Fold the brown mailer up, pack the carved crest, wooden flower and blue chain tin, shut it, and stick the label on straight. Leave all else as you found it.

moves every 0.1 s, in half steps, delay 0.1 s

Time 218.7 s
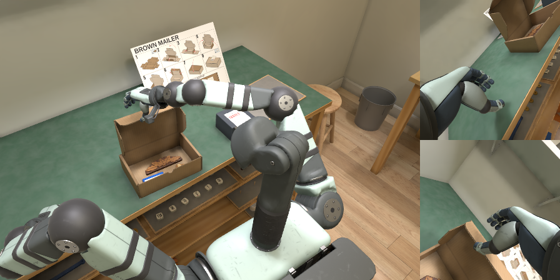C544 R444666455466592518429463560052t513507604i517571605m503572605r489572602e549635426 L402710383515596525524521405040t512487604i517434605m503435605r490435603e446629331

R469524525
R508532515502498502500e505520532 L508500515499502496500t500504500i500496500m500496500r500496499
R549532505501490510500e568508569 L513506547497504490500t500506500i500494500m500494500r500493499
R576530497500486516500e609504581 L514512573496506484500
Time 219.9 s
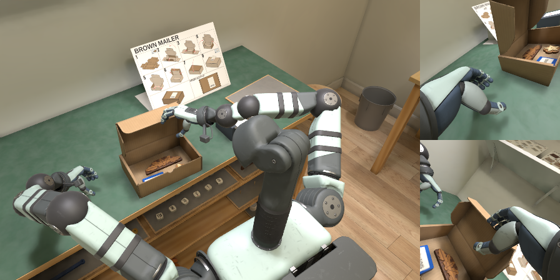C544 R473682454445583509427447543052t513507604i517571605m503572605r489572602e587651446 L409718427550586511513505401052t512493604i518429605m503429605r490428602e430651351

R428432476496516486500 L515518591495508480500
R432436479496516486500 L515516577498506484500
R437442487496516488500 L522512568500504488500
R429462510502516484500 L536512557501502490500
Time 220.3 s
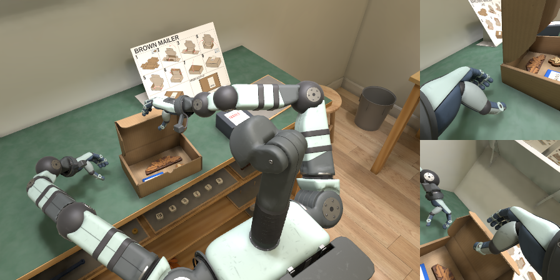C544 R458669450454588512428455553052t513507604i517571605m503571605r489572602e570639437 L412723445561579504507500400052t512493604i518429605m503429605r490428602e425676362

R420484534505516481500 L549512548
R423500541505516481500 L552512537
R439506537506514485500 L552510525
R461518526505508491500 L544506510
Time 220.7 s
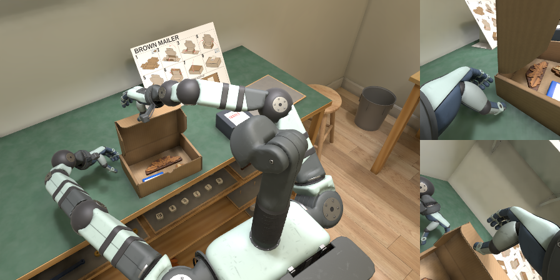C544 R442666456468593519429464560052t513507604i517571605m503571605r489572602e546636424 L421726455564577504506500400052t512493604i518429605m503429605r490428602e429683369

R482526519504504497500 L532502495500500500500
R495518511502502500500 L519500493
R501506504
hold
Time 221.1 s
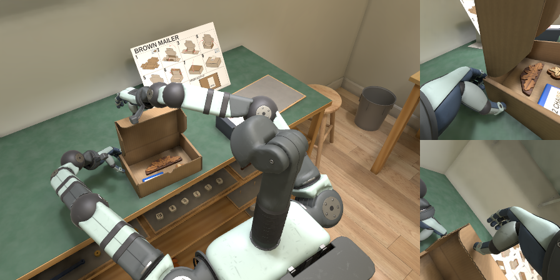C544 R438670460471593521430464562052t513507604i517571605m503571605r489572602e537640421 L426727455564576504506500400052t512493604i518429605m503429605r490428602e430677370

hold
hold
hold
R506498499 L506496497
R508498501 L508496497
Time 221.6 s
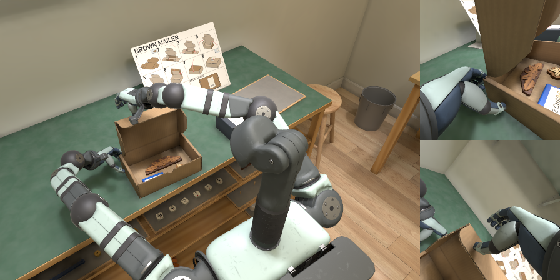C544 R438670460471593521430464562052t513507604i517571605m503571605r489572602e537640421 L426727455564576504506500400052t512493604i518429605m503429605r490428602e430677370

hold
hold
hold
R508516489e502510514
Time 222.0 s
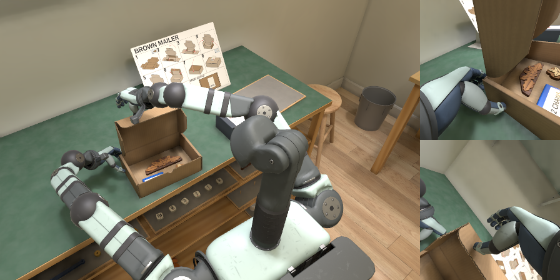C544 R438670460471593521430464562052t513507604i517571605m503571605r489572602e537640421 L427726455564576504506500400052t512493604i517428605m503429605r490428602e430676370

R513532480498498498500e509510521
R515534480
R515528480496500499500
R517528475496500499500
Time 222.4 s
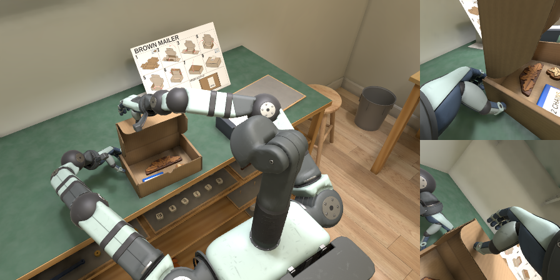C544 R440676457472594520429466562051t513508604i517571605m503571605r489572602e539640424 L427726455564576504506500400052t512493604i517428605m503429605r490428602e430676370

R520530473495500497500t499499500
R522534471495500497500
R520538471493500497500t500498500 L504498499
R521554467491500493500m500499501
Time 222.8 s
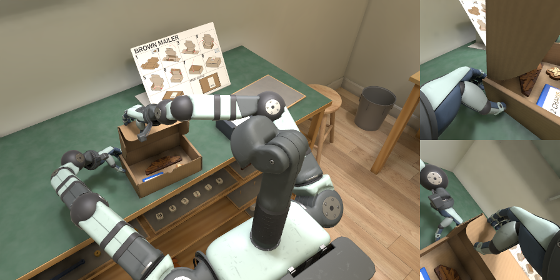C544 R444681451473595517429468563052t512507604i517571605m503573604r489572602e542640426 L427726455564576504506500400052t512493604i517428605m503429605r490428602e430676370

R523574466488500490500t500498501
R520592473486498488500t500500501
R512602484486500486500t500501500i501502501m500500503 Li501505500
R509592495i500507502 Li502512501m501504500
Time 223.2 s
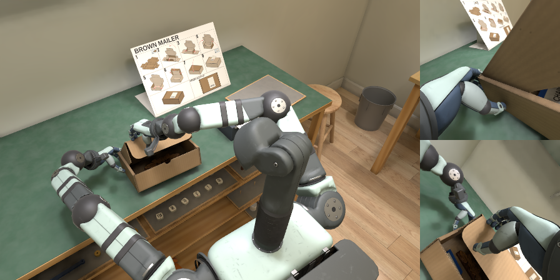C544 R448691443474596513428472563046t512506605i517563604m504565602r489572602e545640428 L426726455564577505508500400060t512493604i515417604m503424605r490428602e430678370

R509578495i501515502 Li504516502m501505500
R506564497500500498500i501523503m499516506 Li505518503m501505500
R502554502504500501500i501532503m499511502 Li505520502m501506500
R503542504509502505500i501530502m500503500e488524514
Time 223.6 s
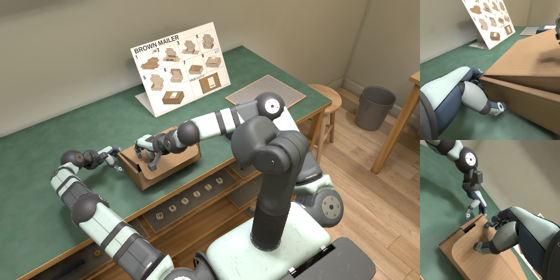C544 R450704441477597511427475564051t513505604i518565606m503572606r489572602e543644431 L426726455565576504507499400054t512493604i517426605m503428605r490428602e430678370

R505528495511502508500i500502499m500499499 Li501510500m500499500
R509522491511500507500t499506500i500494500 Lm500498500
R507518491t499504500i500495500m500502499r500503500 Li500508500
R505510493495502491500t499504501
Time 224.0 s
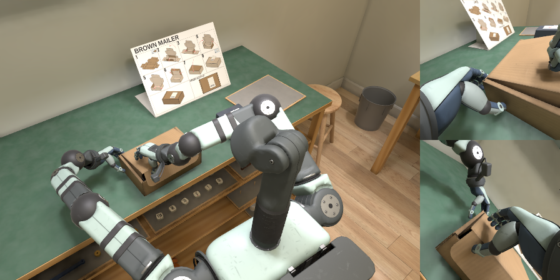C544 R451711440473595518428468562059t513502604i518575605m503572605r489572602e542646432 L426726455564576504507500400051t512493604i518430606m504429605r490428602e430677370

R505502495480504477500m500503500
R505500495474502475500t499501501i500502500m500503500r500504500 Li500505500
R507504493473500482500t499501500m500502500r500502500 Li500502500
R509510493480500489500t499497500i500504500m500505500r500505500
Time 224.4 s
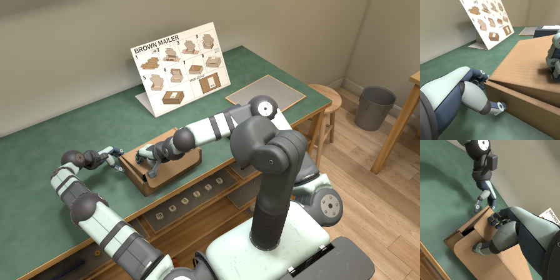C544 R452712438487599505426487566060t512503605i518576605m503576605r489576602e540647431 L426726455564576504506500400049t512493604i518434606m504429605r490428602e430677370

R509518493487500492500t500496500 Li500499499
R507522493m500503500 Li500498499
R505524495t501497500 Li499497499
R504524497 Li499497500
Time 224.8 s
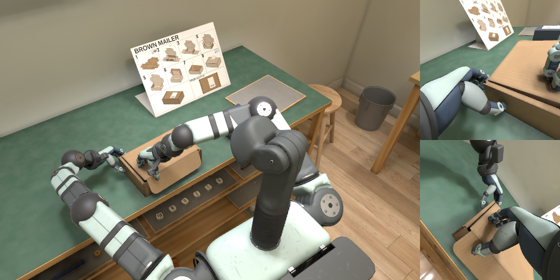C544 R453715437492600497426496567068t512500605i518579605m503581604r489580602e539648432 L427726455564576504506500400050t512493604i518433605m504429605r490428602e430677370

R504524497 Li500497500
R502522500m501499502
R504516499m501498503 Li500498500
R510494503498498498500
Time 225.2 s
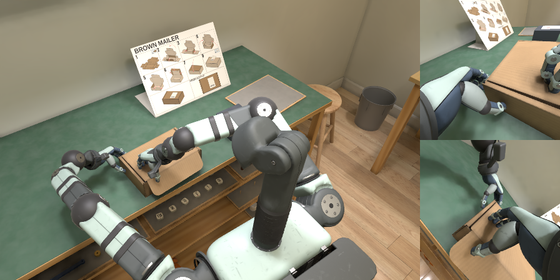C544 R453716437490600499426494567069t513499605i518579605m503581603r489580602e539649432 L427726455564576504506500400051t512493604i518429605m504429605r490428602e430677370

R521470509501498504500m501498503
R548454523508500515500m500497502
R575452532516500528500e599488542
R592460539521498535500m499498500
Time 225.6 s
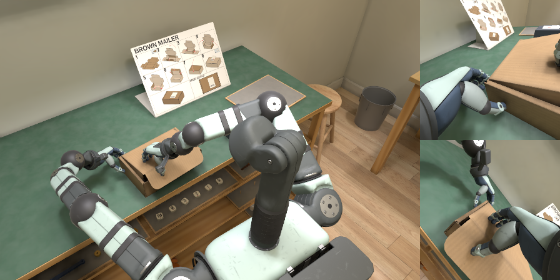C544 R460710440483599503426485566069t513499605i518579605m504581607r489580602e546646434 L426727455565576504506500400052t512493604i517429605m504429605r490428602e430677370

R591468542522498537500m499502499
R559482528514500524500t500507501i499496501m499502499
R519494507505500507500t500509501i499495501m500501499
Rt500510501
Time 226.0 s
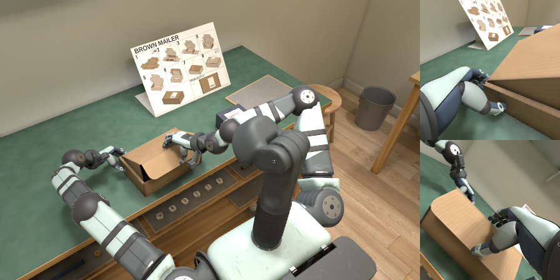C544 R474704448463592514431462562067t513501605i518578606m503582606r489580602e569647443 L427726455564577504506500400052t512493604i517429605m504429605r490428602e430677370

Rt500503500r501495500 Lt501500501
Rt500501500i500497500
hold
Rt500501500r500497500
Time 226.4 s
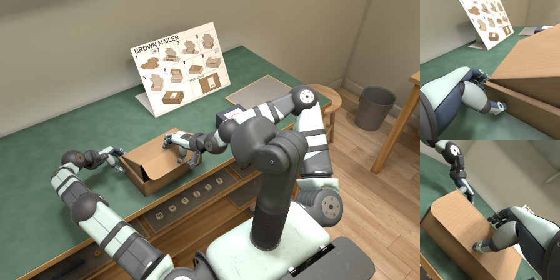C544 R473704447463592515431462562059t513506606i517575606m504581606r490576602e570646443 L427726455564576504506500400052t513493605i517429605m504429605r490428602e430677370

R502500498t500492499i501506499m500499500r500504500
Ri501507499
R502500498t500493499i501507499r500505500
Ri500502500
Ri500499500
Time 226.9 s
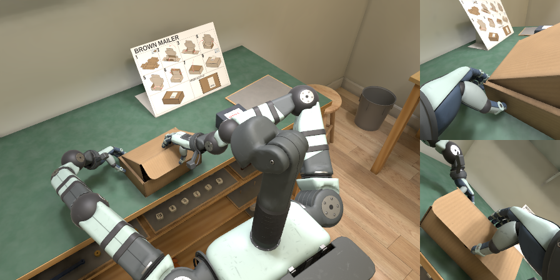C544 R473704447463592515431463562068t513500605i518581605m504580606r490579602e569646443 L427726455564576504506500400052t513493605i517429605m504429605r490428602e430677370

R492496489t500502500i500495500m500497500r500497500 L503498495
R476490473t500504500i500494500m500495500r500496500 L503498493
R462484459502500500500t500504500i500494500r500496500 L501498494
R455484454506500501500t500504500i500494500m500495500r500495500
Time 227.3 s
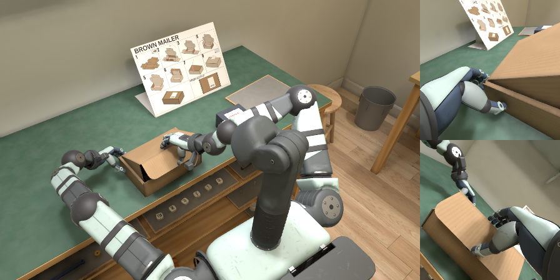C544 R471704445463592514431463562065t513501605i518577605m504578606r490578602e566645441 L427726455564576504506500400052t513493605i517429605m504429605r490428602e430676370

R455488454510500501500t500504500i500496500m500496500r500496500e433486469 L501500496
R455490456512500502500m500499500
R465500467515500504500t500513499i500492500m500497499
R480512487515500508500t501522498i499487499m500494499
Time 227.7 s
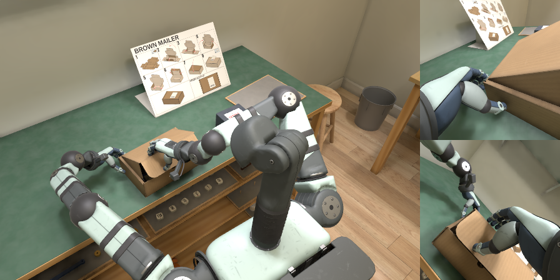C544 R461701436463591520431458560055t513505605i518572605m504573606r490573602e553641434 L426726455564576504506500400052t513493605i517429605m504429605r490428602e430676370

R492516503516502512500t501518498i499489499r500494500
R495512511516502514500t500492500i500506500m500501500r500499500
R492506513509500509500t499484501i500512501
R486506518498498498500t498481501i501510501
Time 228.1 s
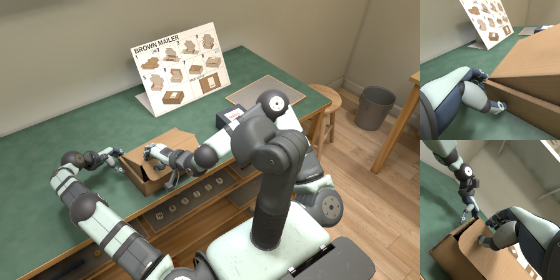C544 R457703435456584531435447555032t514521603i517563605m504568605r490570602e546642430 L427726454564576504506500400052t513493605i517429605m504429605r490428602e430676370

R485506524486500490500t499487499i500503500
R485506524482500486500t499492499
R485508520482500484500i500499500
R484510518479500483500t499500500
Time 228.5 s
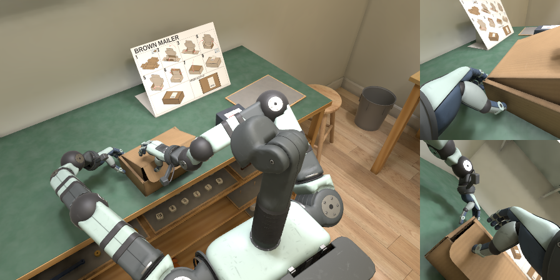C544 R454705439461589525433454558059t513501604i517572605m504572605r490572602e546644433 L426726455564576504506500400052t513493605i517428605m504429605r490428602e430676370

R490506514482498486500t499503501
R497502507491498493500t499505501 Li501501501
Rt499507501
Rt499509501 Li501502501
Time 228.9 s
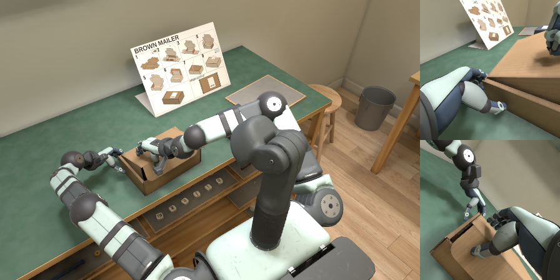C544 R451707442470594513428468562061t513498604i518572605m504572605r490572602e546646435 L426726455564576504506500400053t513493605i517427605m504429605r490428602e430676370

Rt499510500
Rt499510500 Li500503500
Rt499510500
Rt499510500 Li500504500
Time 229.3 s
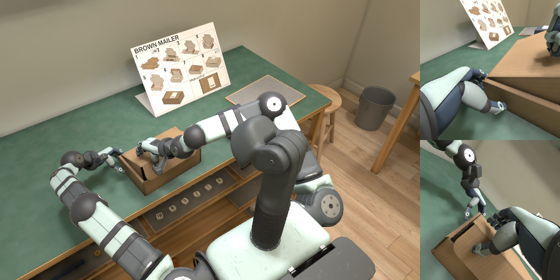C544 R452707442470595513428469562057t513502604i518572605m504572605r490572602e546646435 L426726455564576504506500400053t513493605i518426606m504429605r490428602e430676370

Rt499510500
R500496502t499510500 Li501505500
R499488506t499510500
R495482509t499511500 Li501506500
R493482511
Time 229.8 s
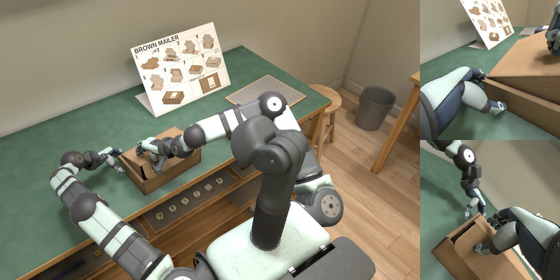C544 R451706442470595513428469562055t512504604i518572605m504572605r490572602e546645434 L426726455564576504506500400053t513493605i517426605m504429605r490428602e430676370

R492484511 Li501507500
R490488514t500507500
R492492511 Li501507499
Li501508499
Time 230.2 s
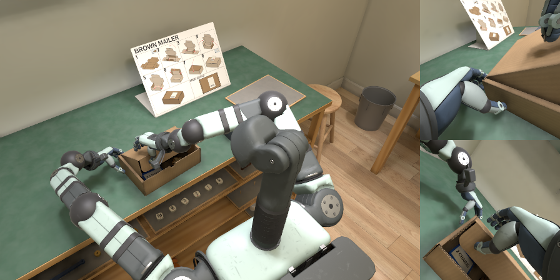C544 R449703444470595513428469562051t512508604i518572605m504572605r490572602e546645434 L426726455564576504507500400053t513493605i518426605m504429605r490428602e430676370

Rt500506500
hold
Rt500504500 Li500507500
hold
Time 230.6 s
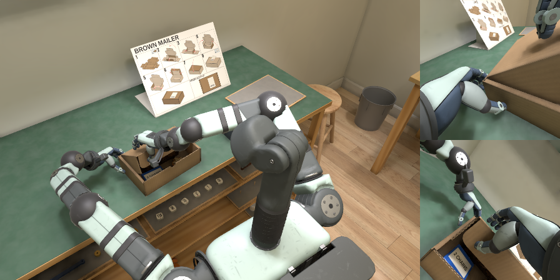C544 R449702445470595513428469562050t512510604i518572605m504572605r490572602e546645434 L426727455564576504506500400052t513493605i518428605m504429605r490428602e430676370

R504504499t501503500 Li500507501
R506516497498500498500t501502500
R507526495e493518511
R507534493498500498500t500501500e494522513 L506498497
R509534493 Li500504500
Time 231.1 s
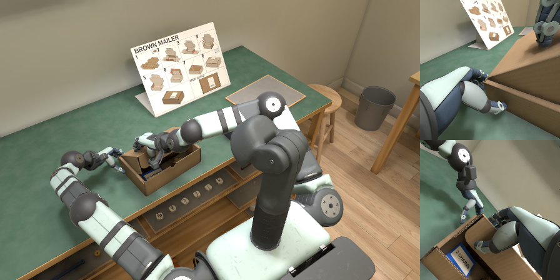C544 R449705445471595512428470562050t513509605i518572605m504572605r490572602e545646435 L426726455564576504506500400051t513493605i518431606m504429605r490428602e430676370

R509530493t500501500 Li500503500
R509526493m500499501
R509520493 Li501502500
R507514493m500498501
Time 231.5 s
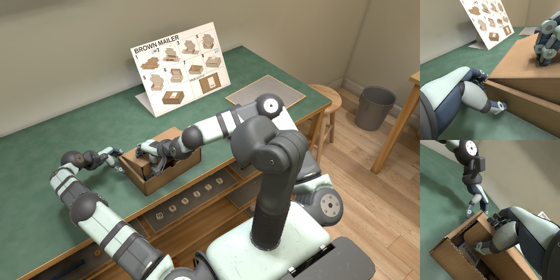C544 R451711443471595512428470562054t513506605i518572605m504573605r490572602e545649436 L426726455564576504506500400051t513493605i517430606m504429605r490428602e430676370

Rt500505500i500498500m500499500r500498500 Li501502500
Rt500509500i500496500m500497500r500496500 Li501501500
R504504499
Rr500499500 Li500501499
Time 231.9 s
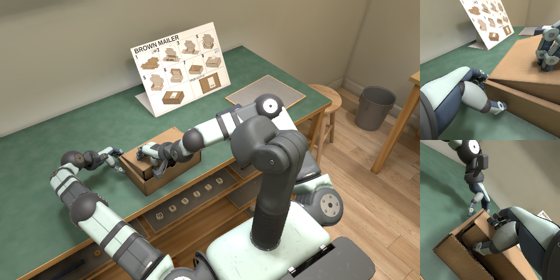C544 R451712442471595512428470562056t513505605i518572605m503574605r490571602e545649436 L426726455564576504506500400051t513493605i518430606m504429605r490428602e430676370

Li500501499
hold
R504502499495500493500t500504500i500498500m500498500 Li500501500
R506502497489500481500t500501500i500499500m500499500r500499500 Li500500501
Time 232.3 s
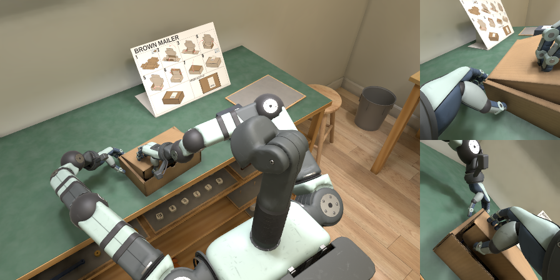C544 R451713442471595512428470562054t513507605i518572605m504574605r490571602e545649436 L427726454564576504506500400052t513493605i518430605m504429605r490428602e430676370

R507502493484498474500t500499500i500501500m500501500r500501500
R509502493480498475500t500499500
R511506490481500480500
R513510490486500488500i499500500m500498500r500501500
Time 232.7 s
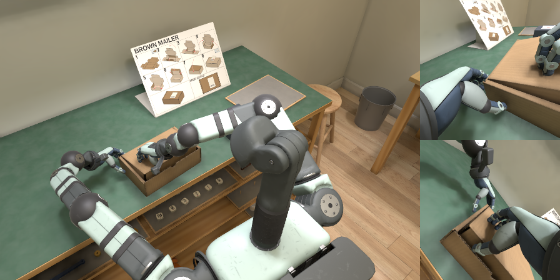C544 R453713441486599503424487564061t513503605i518574605m503578605r490572602e543648434 L426726454564576504506500400052t513493605i518429606m504429605r490428602e430676370

R513514490491500493500t500497500i500505500m500502500r500505500 Li500499500
R509518493t499492500i500509500m500506500r500511500
R507520495m500506501
R506520497500500498500m500505501
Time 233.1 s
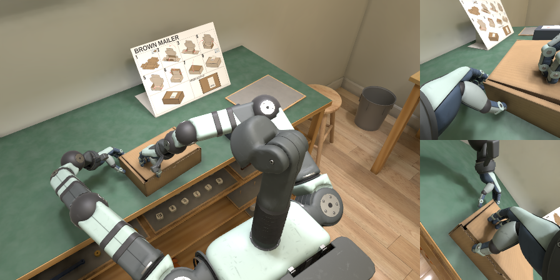C544 R454716439491600496424496565066t513501605i518578606m503581605r490576602e542649434 L427726455564576504506500400052t513493605i518429606m504429605r490428602e430676370

R502516500m500504501
hold
R505500503498500500500
R513476508500498502500m500504501
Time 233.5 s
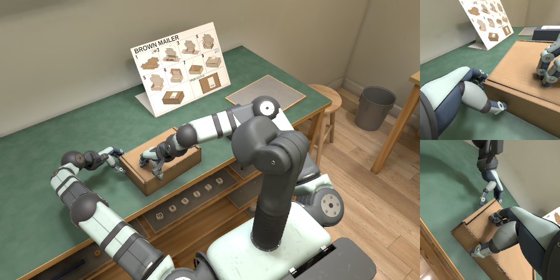C544 R455717439491600497424495565074t512496605i518582605m503583605r490583602e542650435 L427726454564576504506500400053t513493605i518428606m504429605r490428602e430676370

R529454522505496509500
R556446536511494523500m500498500e591492540
R578454549517492534500m500496500e625510555
R591462560522490539500e650528557
